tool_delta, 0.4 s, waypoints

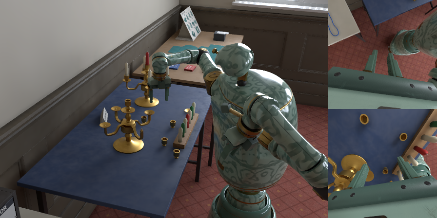R 1 788 1682, 0 100 -1, 94 0 35, 74. L 220 602 914, -25 90 35, 80 -1 60, 26. Base. Camera 985, 2 45 89, 100 -3 0

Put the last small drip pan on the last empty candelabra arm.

R602630535499497503500 L500500500 B500500500
